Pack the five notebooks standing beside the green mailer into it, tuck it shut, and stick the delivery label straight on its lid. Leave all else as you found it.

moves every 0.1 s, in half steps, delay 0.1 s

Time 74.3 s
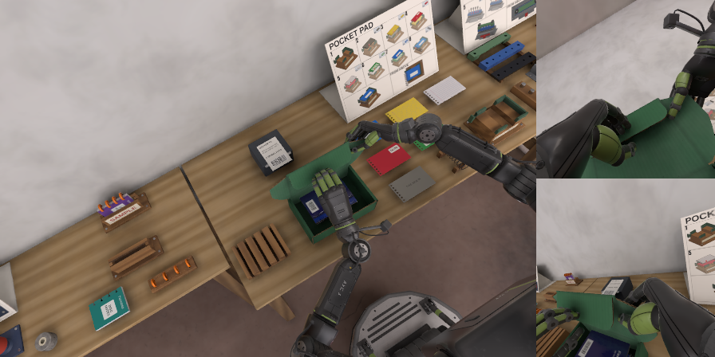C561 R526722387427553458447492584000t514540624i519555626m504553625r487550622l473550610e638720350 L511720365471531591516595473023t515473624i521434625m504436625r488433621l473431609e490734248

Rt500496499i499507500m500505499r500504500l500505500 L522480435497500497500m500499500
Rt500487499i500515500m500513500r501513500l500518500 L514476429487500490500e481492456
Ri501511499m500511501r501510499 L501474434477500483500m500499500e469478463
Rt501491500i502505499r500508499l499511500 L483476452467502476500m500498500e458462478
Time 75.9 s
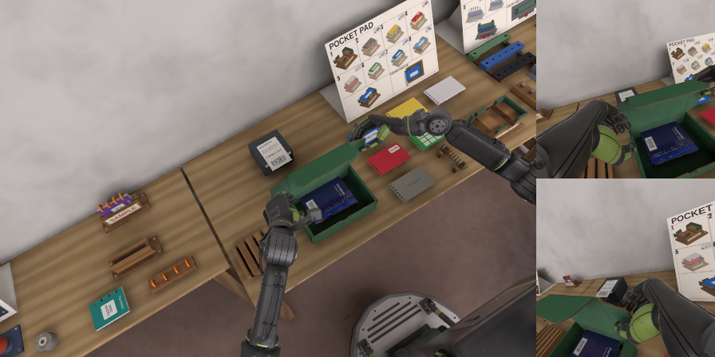C561 R534722393425550456447495585025t515527625i521567625m504567625r487567621l473569609e642719350 L484714341541586532550508414025t515473624i521434625m503433625r488433621l473431609e464700233

L411520530521500450500
L421520529521500456500
L436518524518500465500
R504498499 L456512519511500475500
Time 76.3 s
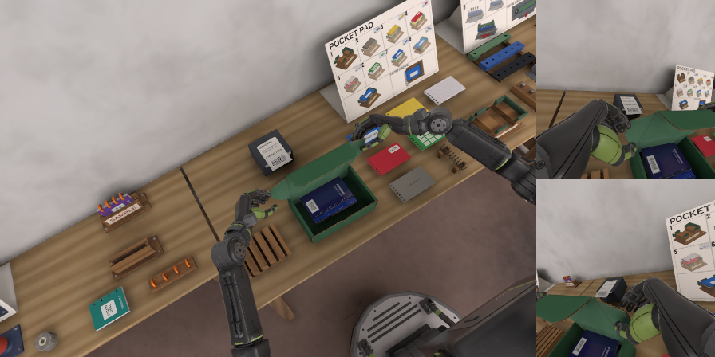C561 R534722393425550456447495585025t515527625i521567625m504567625r487567621l473569609e643719350 L467717348569560541551501414025t515473624i521434625m503433625r488433621l473431609e467706235

L472506511507500484500
L489502506504500493500
L500500500
hold
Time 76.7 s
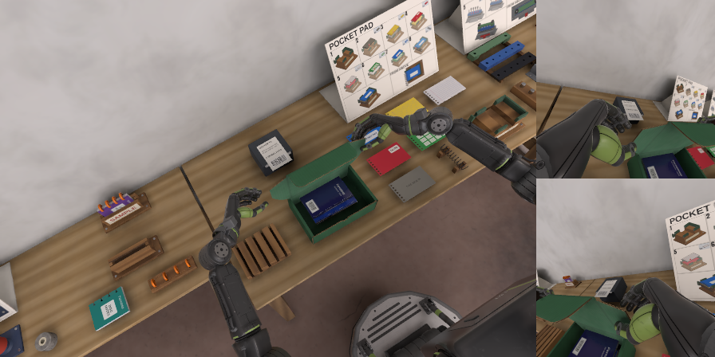C561 R534722393425550456447495585025t515527625i521567625m504567625r487567621l473569609e643719350 L461719351575550544550500414025t515473624i521434625m503433625r488433621l473431609e469710240

hold
hold
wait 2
R503498500 L506496500
hold
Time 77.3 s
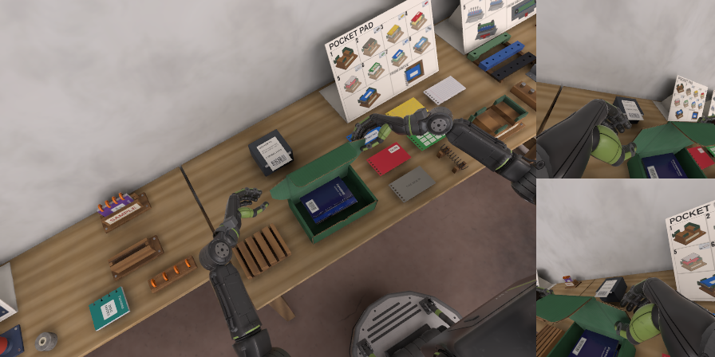C561 R534722393425550456447495585025t515527625i521567625m504567625r487567621l473569609e643719350 L461719351575550544550500414025t515473624i521434625m503433625r488433621l473431609e469710240

hold
hold
R503498497499502499500 L511502508503504500500
R506498494499504499500 L523504517504508501500
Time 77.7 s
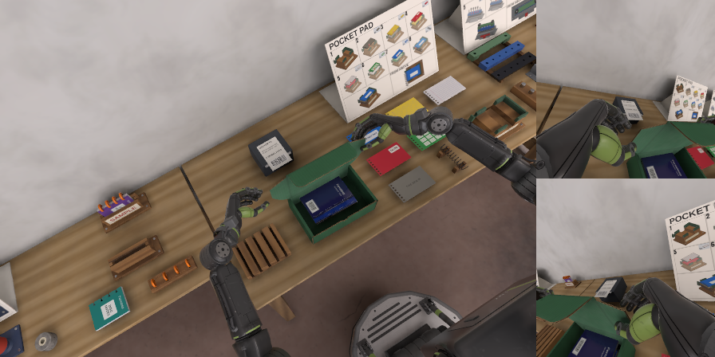C561 R534722393425550456447495585025t515527625i521567625m504567625r487567621l473569609e643719350 L462719351575550543550500413025t515473624i521434625m503433625r488433621l473431609e469710240

R507498493500504500500 L531506523506508503500
R507498493500504500500 L534508523506508503500
R506498494500504500500 L533508518
R506498494500504500500 L527506513
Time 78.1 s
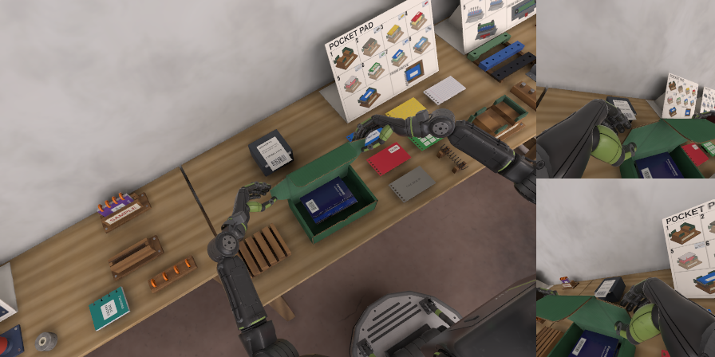C561 R535722392424550459450496587025t515527625i521567625m504567625r487567621l473569609e645720349 L468721356577550541545504411025t515473624i521434625m503433625r488433621l473431609e471712245

L516502504
hold
hold
hold
R501498499
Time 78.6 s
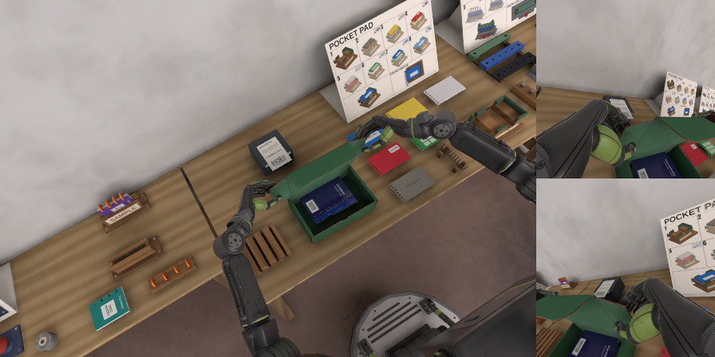C561 R536722392423550460451496587025t515527625i521567625m504567625r487567621l473569609e646720349 L471722357577550541545504411025t515473624i521434625m503433625r488433621l473431609e472713246

hold
Rt500506500i500496500m500495500r500495500l500495500 Lt500495500i500505500m501504500r500504500l500505500
hold
Rt500506500i500496500m500495500r500495500 L503498500t500495500i500506500m500504500r500504500l500505500
Rt500505500i500496500m500495500r500495500l500495500 Lt500496500i500506500m500504500r500504500l500505500
Rt500505500i500496500m500495500r500495500 Lt500496500i500506500m500504500r500504500l500505500
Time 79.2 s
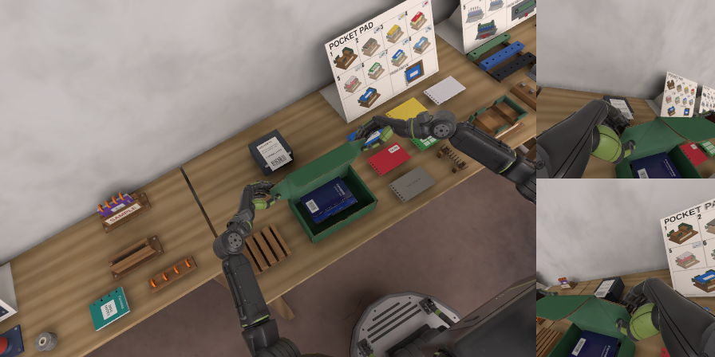C561 R536722392423550460451496587016t515532625i521563625m504562625r487562621l472564609e646720349 L471722357577550541545504411016t515468624i521439626m504437625r488437621l473435609e472713246

Rt500505500i500496500m500495500r500495500l500496500 Lt500496500i500506500m500504500r500504500l500505500
Rt500505500i500496500m500495500r500495500l500495500 Lt500496500i500506500m500504500r500504500l500506500
Rt500505500i500496500m500495500r500495500 Lt500496500i500506499m500504500r500504500l500505500
Rt500506500i500495500m500495500r500495500l500495500 Lt500495500i500502499m500504500r500504500l500506500
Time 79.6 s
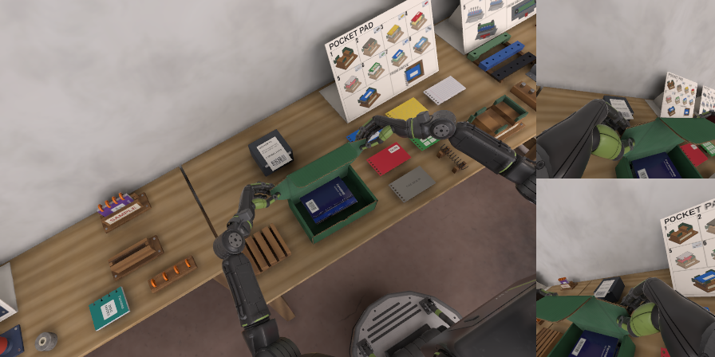C561 R536722392423550460451496587005t515538625i521558625m504556625r487556622l472559609e646720349 L471722357577550541545504411006t515464624i521445626m504441625r488442621l473442609e472713246

Rt500502500i500495500m500498500l500495500 Lt500497500m500505500r500505500
Rt500501499i500495500m500500499r500499500 Lt500500499m500505500r500505500l500502500
Rt500509497i499498499m500497498r501498499l500495500 Lt500499499m500502500r500505500l500501500
Rt502520493i499493497m501494498r501497499 Lt501487496i500506498m500501499r500504500l500502500
